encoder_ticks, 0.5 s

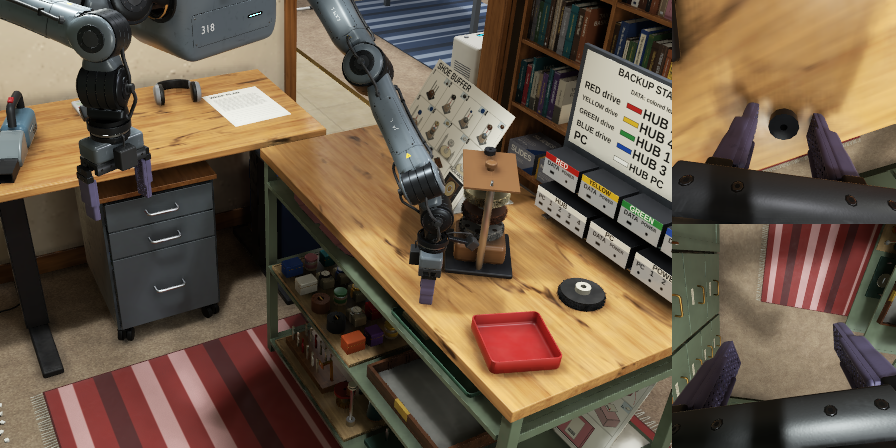R joints 16 109 -21 129 -75 11 125, 300 -463 394, 0 0 -100, 0 100 0, 94. L joints 61 -8 -140 17 -44 28 -5, 565 125 13, 0 -1 -100, 56 -83 0, 50. Torso joints 677. Base. Camera 1325 -1101 1099, -54 64 -54, 75 66 3
2231,3286,1811,3521,1189,2178,3469,94,2743,1954,455,2242,1550,2363,1989,50,677,0,0,2048

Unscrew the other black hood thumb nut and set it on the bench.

2233,3287,1809,3521,1190,2179,3468,94,2835,2063,620,2466,1469,2202,1913,50,677,0,0,2048
